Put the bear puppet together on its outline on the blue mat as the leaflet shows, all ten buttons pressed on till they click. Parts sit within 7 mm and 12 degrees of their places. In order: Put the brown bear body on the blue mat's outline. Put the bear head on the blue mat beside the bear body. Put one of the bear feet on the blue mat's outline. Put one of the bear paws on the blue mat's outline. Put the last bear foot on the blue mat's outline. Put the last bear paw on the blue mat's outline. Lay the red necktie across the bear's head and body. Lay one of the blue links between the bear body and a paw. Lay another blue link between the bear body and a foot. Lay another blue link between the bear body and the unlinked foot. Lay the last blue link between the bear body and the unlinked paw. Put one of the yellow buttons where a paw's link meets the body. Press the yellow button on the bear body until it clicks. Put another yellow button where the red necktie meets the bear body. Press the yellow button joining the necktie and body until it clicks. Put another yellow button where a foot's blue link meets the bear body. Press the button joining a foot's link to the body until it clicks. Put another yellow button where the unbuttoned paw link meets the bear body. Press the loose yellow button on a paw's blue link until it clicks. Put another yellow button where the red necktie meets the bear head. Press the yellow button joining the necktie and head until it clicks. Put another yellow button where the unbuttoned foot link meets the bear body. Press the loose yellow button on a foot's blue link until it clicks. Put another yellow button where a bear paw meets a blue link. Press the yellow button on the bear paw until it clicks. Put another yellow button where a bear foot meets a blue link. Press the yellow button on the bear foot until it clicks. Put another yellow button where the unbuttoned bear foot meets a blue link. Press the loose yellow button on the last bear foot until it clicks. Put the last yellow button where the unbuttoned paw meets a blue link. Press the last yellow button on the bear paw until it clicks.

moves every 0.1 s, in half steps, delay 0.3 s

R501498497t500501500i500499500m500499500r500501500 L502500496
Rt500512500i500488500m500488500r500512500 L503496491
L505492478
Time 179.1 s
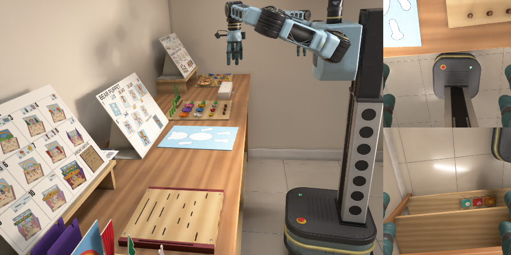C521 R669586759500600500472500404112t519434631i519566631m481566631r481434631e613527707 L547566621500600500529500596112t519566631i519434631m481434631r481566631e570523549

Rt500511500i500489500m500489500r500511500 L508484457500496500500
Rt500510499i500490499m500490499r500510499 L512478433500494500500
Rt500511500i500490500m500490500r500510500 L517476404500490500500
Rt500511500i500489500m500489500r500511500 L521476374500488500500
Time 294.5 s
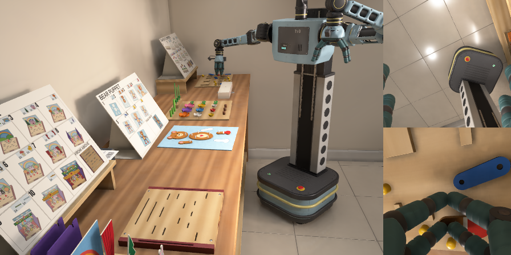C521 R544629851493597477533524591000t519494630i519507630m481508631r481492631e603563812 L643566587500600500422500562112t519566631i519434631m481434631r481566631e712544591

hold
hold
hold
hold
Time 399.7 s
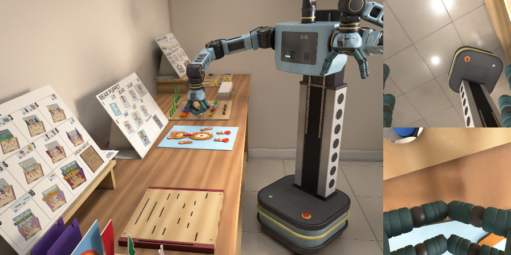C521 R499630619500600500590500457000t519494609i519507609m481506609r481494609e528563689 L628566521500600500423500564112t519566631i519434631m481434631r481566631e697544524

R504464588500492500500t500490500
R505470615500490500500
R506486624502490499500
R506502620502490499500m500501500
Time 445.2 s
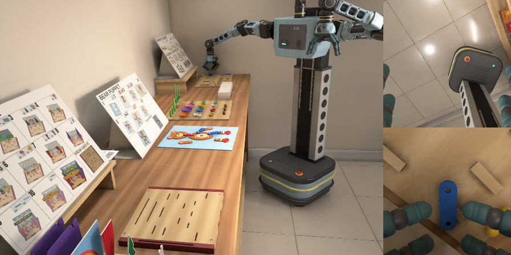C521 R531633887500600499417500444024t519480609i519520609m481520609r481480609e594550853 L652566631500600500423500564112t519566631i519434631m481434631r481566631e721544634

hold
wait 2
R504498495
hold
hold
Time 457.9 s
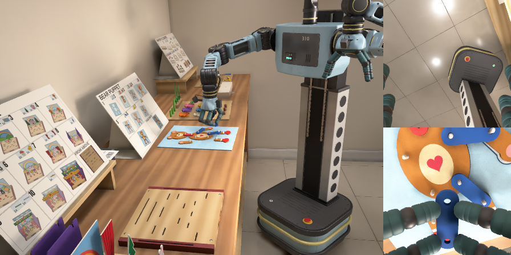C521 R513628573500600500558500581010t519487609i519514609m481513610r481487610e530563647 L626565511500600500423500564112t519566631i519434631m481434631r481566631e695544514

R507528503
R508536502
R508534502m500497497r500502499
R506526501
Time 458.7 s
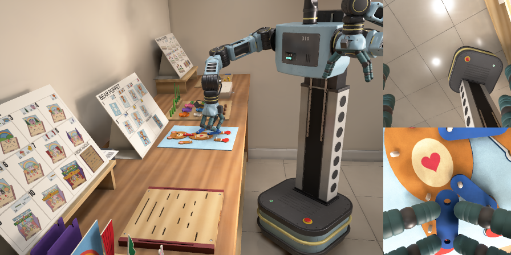C521 R515634572500600500558500581010t519487609i519514609m481513609r481487610e531566646 L626566510500600500423500564112t519566631i519434631m481434631r481566631e695544514

hold
R501500502
R499500498
R498500494
R496500491
R497502488
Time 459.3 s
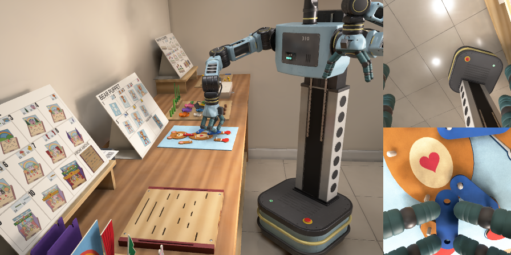C521 R515635572500600500558500581010t519487609i519513609m481513609r481487610e531566646 L626566510500600500423500564112t519566631i519434631m481434631r481566631e695544514

R496502486
R495502489
R495504489501502502500
R495504489
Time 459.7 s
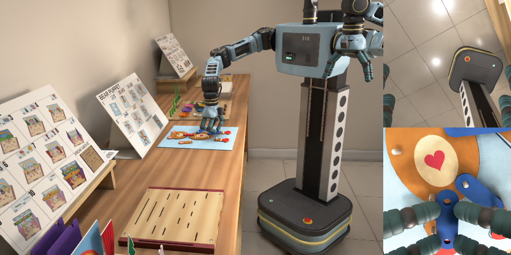C521 R514636570500600500558500581010t519487609i519513609m481513609r481487610e532567644 L626566510500600500423500564112t519566631i519434631m481434631r481566631e695544514

R495506489
R497506492
R500506496
R501506497
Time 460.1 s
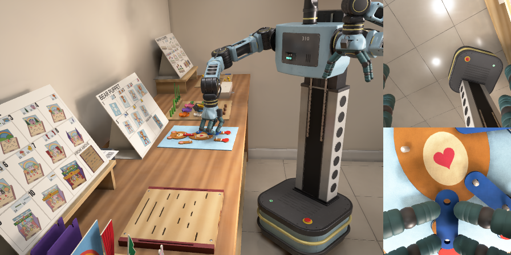C521 R513636568500600501559499581010t519487609i519513609m481513609r481487610e534567641 L626566510500600500423500564112t519566631i519434631m481434631r481566631e695544514

R500508500
R499508503
R499508503
R501508502
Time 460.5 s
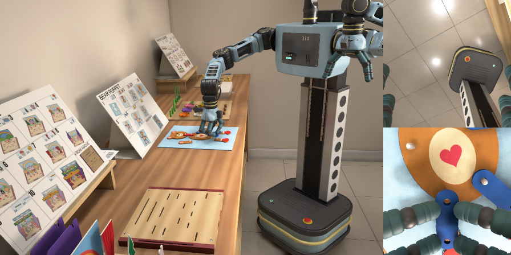C521 R513637567500600501559499581010t519487609i519513609m481513609r481487610e535567639 L626566510500600500423500564112t519566631i519434631m481434631r481566631e695544514

R501510502
R501510502
R502510503
R502510503
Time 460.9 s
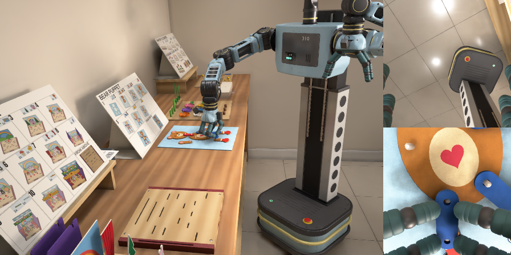C521 R513639567500600501559500581010t519487609i519513609m481513609r481487610e535568638 L626566510500600500423500564112t519566631i519434631m481434631r481566631e695544514

R500508504t500503498m500498499r500503498
R499506503
hold
hold
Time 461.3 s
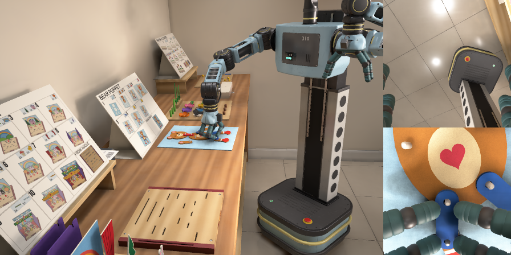C521 R513641567500600501559500581010t519487609i519513609m481513609r481487610e536569638 L626566510500600500423500564112t519566631i519434631m481434631r481566631e695544514

hold
Rt500502499i500497498m500498499r500501499
R502498503t500501500i500499500m500499500r500501500
Rt500498500i500502500m500502500r500498500
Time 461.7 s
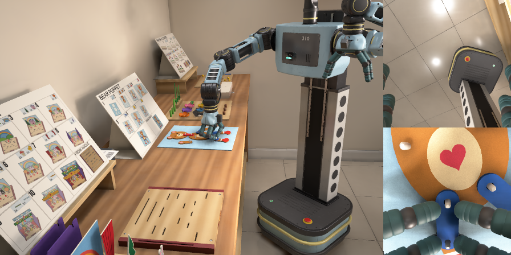C521 R513642567500600501559500581010t519487609i519514609m481514609r481487609e536569637 L626566510500600500423500564112t519566631i519434631m481434631r481566631e695544514

Rt500496500i500504500m500504500r500496500
Rt500493500i500506500m500506500r500493500
hold
hold
hold
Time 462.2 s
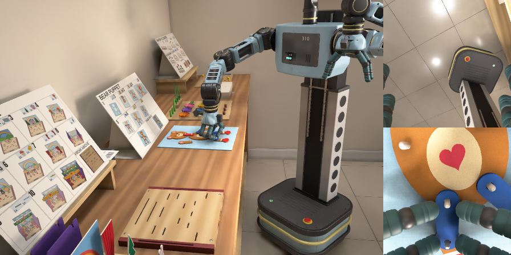C521 R513642567500600501559500581015t519485609i519516609m481516609r481485609e536569638 L626566510500600500423500564112t519566631i519434631m481434631r481566631e695544514

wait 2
R501494502
R501488502
R499474503
R499460503
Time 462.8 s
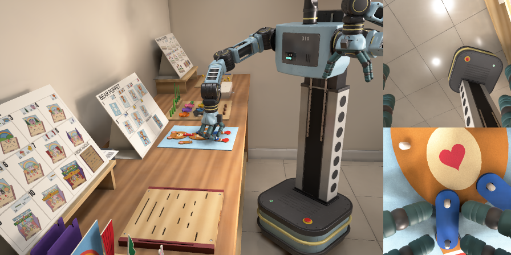C521 R513641567500600501559500581023t519480609i519520609m481520609r481480609e536569638 L626566510500600500423500564112t519566631i519434631m481434631r481566631e695544514

R500446504
R500440504
R502450503
R501464502
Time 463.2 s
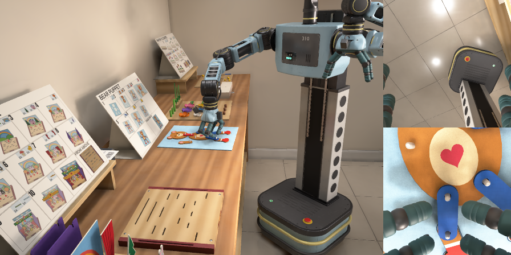C521 R513637566500600501559500581023t519480609i519520609m481520609r481480609e535568638 L626566510500600500423500564112t519566631i519434631m481434631r481566631e695544514

R499480503
R499490503
hold
hold
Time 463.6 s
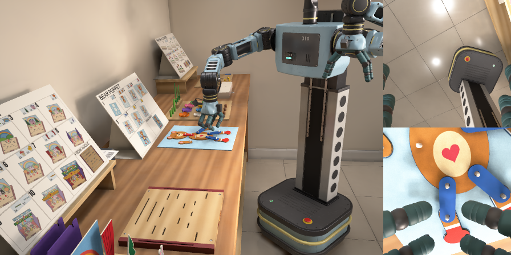C521 R513630567500600500559500581024t519480609i519520609m481520609r481480609e533564640 L626566510500600500423500564112t519566631i519434631m481434631r481566631e695544514

hold
B498499500
B494494500
B487488500
B480482500
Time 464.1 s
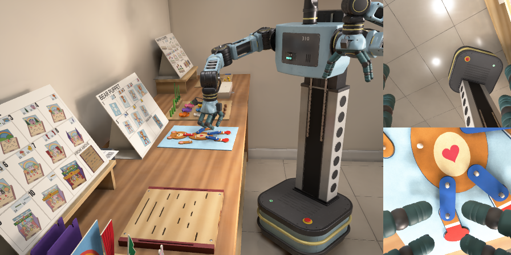C521 R513629567500600501559500581024t519480609i519520609m481520609r481480609e533564640 L626566510500600500423500564112t519566631i519434631m481434631r481566631e695544514

B473476500
B467470501
B461466501
B457462501
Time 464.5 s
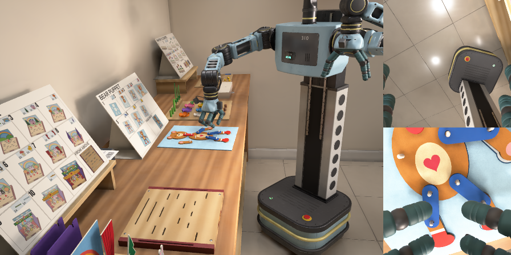C521 R514629575500600501559499581024t519480609i519520609m481520609r481480609e534564647 L627566519500600500423500564112t519566631i519434631m481434631r481566631e696544520

B453458501
B450455501
B448454501
B448453501
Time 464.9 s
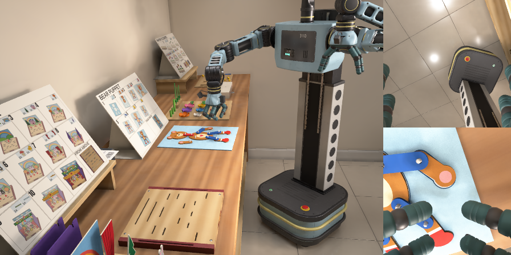C521 R520629597500600501559500581024t519480609i519520609m481520609r481480609e539564667 L633566541500600500423500564112t519566631i519434631m481434631r481566631e701544541

B448453501
B448454500
B450456500
B453458501
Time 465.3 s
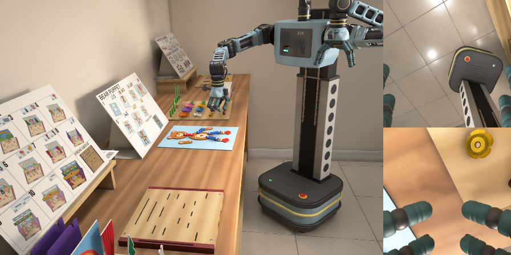C521 R526629626500600501558500581024t519480609i519520609m481520609r481480609e545564695 L639566570500600500423500564112t519566631i519434631m481434631r481566631e707544570

B457461501
B462466501
B468471500
B474476500
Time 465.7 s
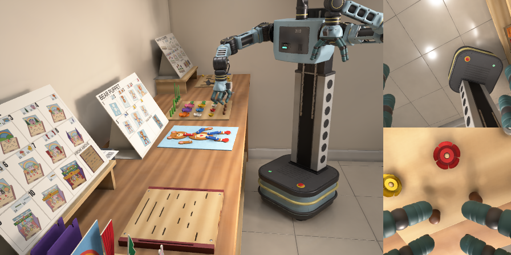C521 R532629653500600500558500581024t519480609i519520609m481520609r481480609e551564723 L645566598500600500423500564112t519566631i519434631m481434631r481566631e713544598

B480482500
B486488501
hold
hold
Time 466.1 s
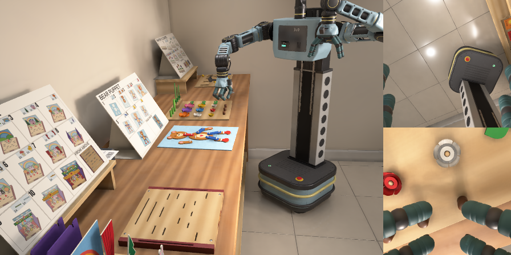C521 R535629670500600500558500581024t519480609i519520609m481520609r481480609e555564741 L648566615500600500423500563112t519566631i519434631m481434631r481566631e717544617

hold
hold
hold
hold
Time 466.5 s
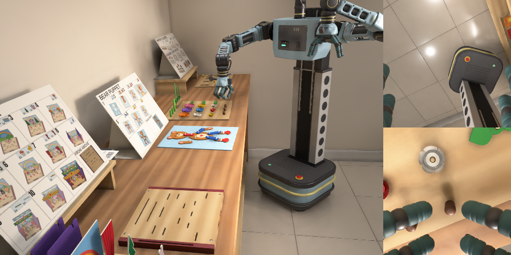C521 R536629673500600501558500581024t519480609i519520609m481520609r481480609e556564746 L649566618500600500423500563112t519566631i519434631m481434631r481566631e718544622

hold
hold
R500492507t500497500i500503500m500503500r500497500
R497482518t500487507i500514507m500514507r500486507
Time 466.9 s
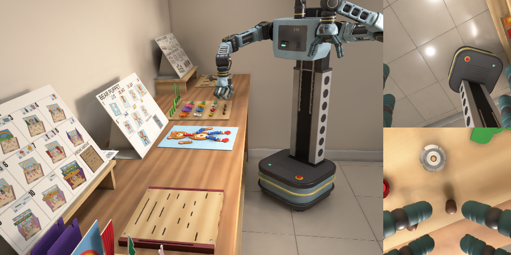C521 R536629673500600501558500581024t519480609i519520609m481520609r481480609e556564746 L650566618500600500423500563112t519566631i519434631m481434631r481566631e718544622

R494474542499498498500t500478517i500526521m500526521r500474521
R489474569498496497500t500466521i500535521m500535521r500465521
R481478607498490497500t500466514i500535514m500536514r500465514
R478486640497484495500
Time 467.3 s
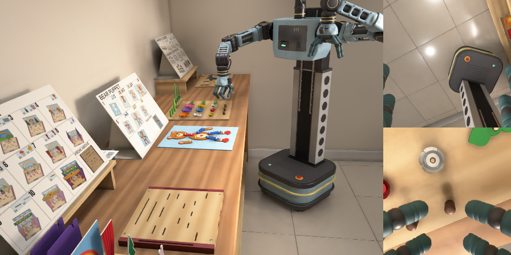C521 R536628674500600501558500581037t519473613i519526613m481526613r481474613e555563747 L649566617500600500423500563112t519566631i519434631m481434631r481566631e718544622

R477492664497480495500t500488500
R480494677496476493500t500496500i500505500r500495500
R484496679497476492500m500501500
R490496680497474492500
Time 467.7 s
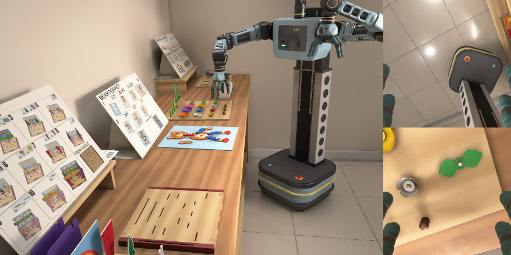C521 R533624690501600499553501585111t519436631i519563631m481564631r481437631e549562762 L649566617500600500423500563112t519566631i519434631m481434631r481566631e718544622

R493498678497474492500
R496498679498474494500
R501500680500474493500
R506498679500474493500
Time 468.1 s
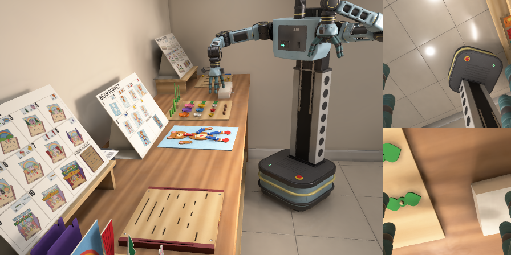C521 R530624718504600496541502591112t518434631i519566631m481566631r481434631e549560790 L649566618500600500423500563112t519566631i519434631m481434631r481566631e718544622

R510498679499472491500
R515498678499474491500
R521498677499474491500
R525498676499474491500
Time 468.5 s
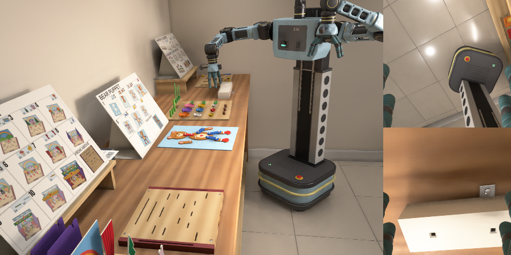C521 R530624747508600496528502596112t518434631i519566631m481566631r481434631e558557814 L649566618500600500423500563112t519566631i519434631m481434631r481566631e718544622

R530500676500474493500e599462572
R533500676500474493500e602468563
R539502675500474493500e599468550
R543502674500474493500e598470542
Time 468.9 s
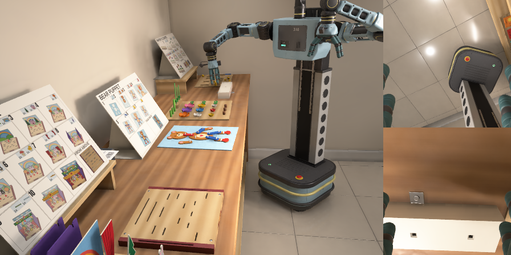C521 R532623775513599496514503599112t518434631i519566631m481566631r481434631e573550831 L649566618500600500423500563112t519566631i519434631m481434631r481566631e718544622

R548504671500474493500
R552502669500474493500
R556504668502474492500
R560504668502474492500e570478512
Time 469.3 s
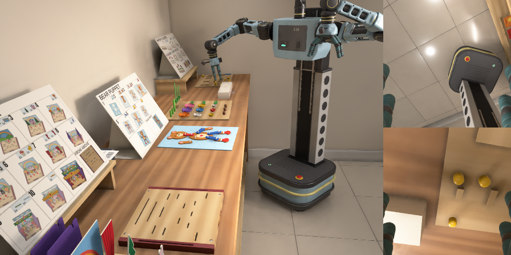C521 R538624803516599497499503600112t518434631i519566631m481566631r481434631e589545840 L649566618500600500423500563112t519566631i519434631m481434631r481566631e718544622

R564506666502474492500e563486509
R567508664502474492500e556490506
R571510661503474493500e550490504
R573510658503476493500e542492502
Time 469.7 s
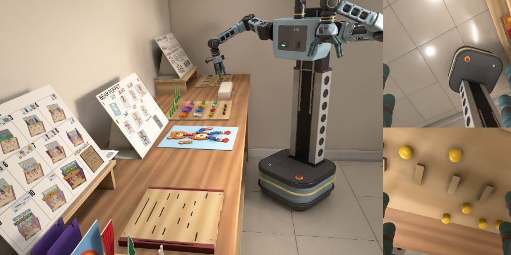C521 R546625830521598500485504599112t518434631i519566631m481566631r481434631e602540843 L649566618500600500423500563112t519566631i519434631m481434631r481566631e718544621

R570512643503482493500e532498501
R563514624503488493500e520504501
R549514595
R535512565
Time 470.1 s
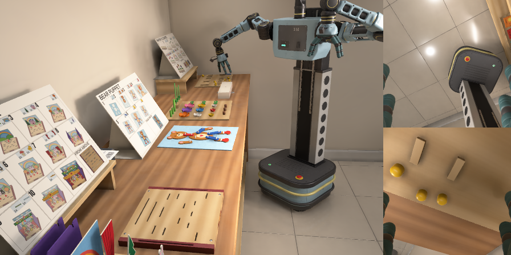C521 R557626855524597503472504596112t518434631i519566631m481566631r481434631e611539844 L649566618500600500423500563112t519566631i519434631m481434631r481566631e718544622

R520508539
R511504521
R505502508
hold
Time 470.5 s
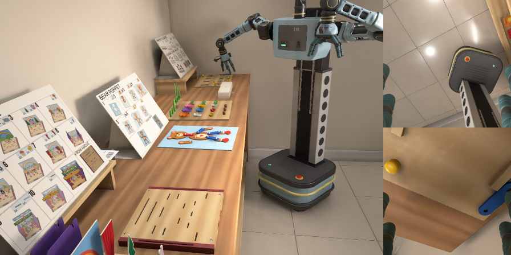C521 R565628870526596504468505595112t518434631i519566631m481566631r481434631e614539845 L649566618500600500423500563112t519566631i519434631m481434631r481566631e718544622

hold
hold
hold
hold
hold
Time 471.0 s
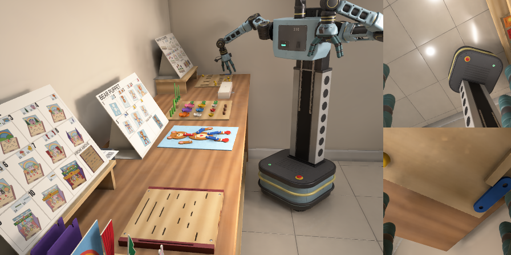C521 R566629872526596505468504595112t518434631i519566631m481566631r481434631e614540845 L649566618500600500423500563112t519566631i519434631m481434631r481566631e718544622

R502498496
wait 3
R499504503
R500510507
R499516510
R501522509
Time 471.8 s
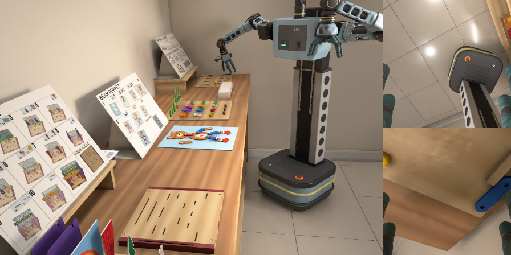C521 R566629872526596505468504595112t518434631i519566631m481566631r481434631e614539845 L649566618500600500423500563112t519566631i519434631m481434631r481566631e718544622

R503524508500498500500
R506524506
R507520503
R506514501
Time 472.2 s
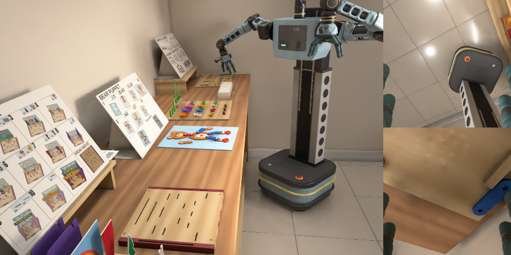C521 R566631873526596505468504595112t518434631i519566631m481566631r481434631e613541845 L649566618500600500423500563112t519566631i519434631m481434631r481566631e718544622

R504508500
hold
hold
R500502500i500499500
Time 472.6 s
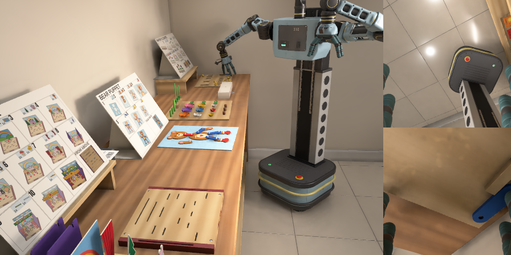C521 R566635874526596505467504594112t518434631i519566631m481566631r481434631e612542845 L649566618500600500423500563112t519566631i519434631m481434631r481566631e718544622

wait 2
R503500501
R506500498i500498500
R512500497
R518500495i500498501
R523500492
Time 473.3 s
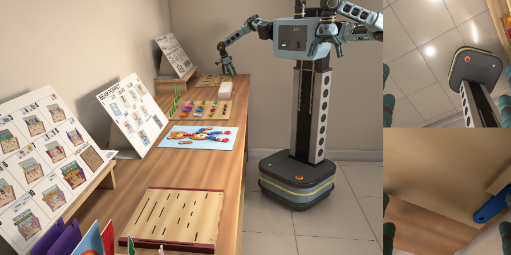C521 R567635874526596506467503594112t518434631i519567631m481566631r481434631e612542845 L649566618500600500423500563112t519566631i519434631m481434631r481566631e718544622

R525500487
R520500480e519496500
R515500476i500497501e521496499
R508500471i500496502
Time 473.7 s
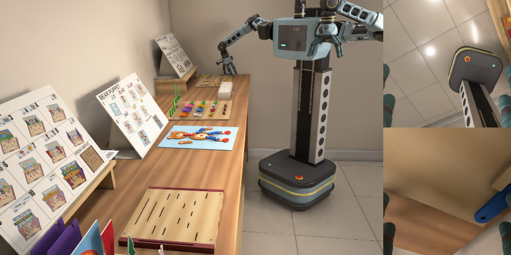C521 R569635873526596505467503594112t518434631i519567630m481566631r481434631e614541845 L649566618500600500423500563112t519566631i519434631m481434631r481566631e718544622

R504500469
R500500471i500496502
R498500475
R499500479
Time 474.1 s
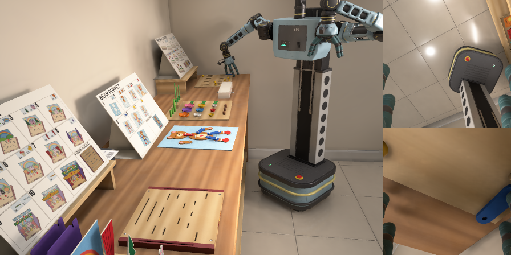C521 R571635870526596506467503594112t518434631i519567630m481566631r481434631e617540845 L649566618500600500423500563112t519566631i519434631m481434631r481566631e718544622

R499500484499500498500i500496501
hold
Ri500496501
R501494497i500496501
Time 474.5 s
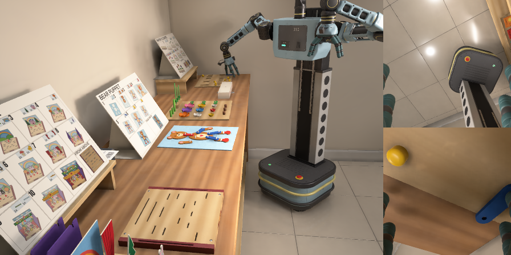C521 R571635866526596506467503594112t518434631i519567631m481566631r481434631e617539845 L649566618500600500423500563112t519566631i519434631m481434631r481566631e718544622

R500488500
R500476500i500497501
R500470500i500501500
R502474499i500503499
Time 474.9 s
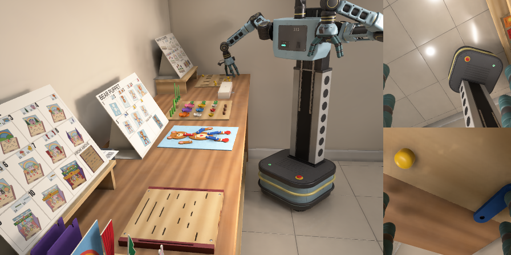C521 R571635864527596506468504595112t518434631i519565631m481566631r481434631e617539845 L649566618500600500423500563112t519566631i519434631m481434631r481566631e718544622

hold
hold
hold
hold
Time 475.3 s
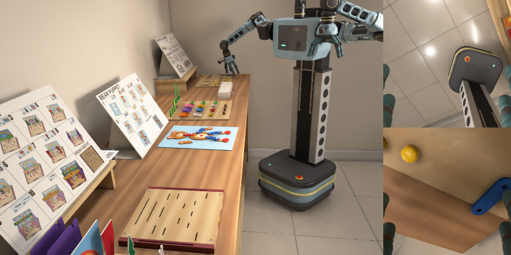C521 R571631864527596505467504594112t518434631i519564632m481566631r481434631e618537844 L649566618500600500423500563112t519566631i519434631m481434631r481566631e718544622

R501498502500502500500t500512500i500488500m500488500r500512500
R500498504499504503500
R498498508499508506500t500511500i500488500m500488500r500511500
R499498513500514507500t500510499i500489499m500489499r500510499
R496498517499518510500t500511499i500489499m500489499r500511500
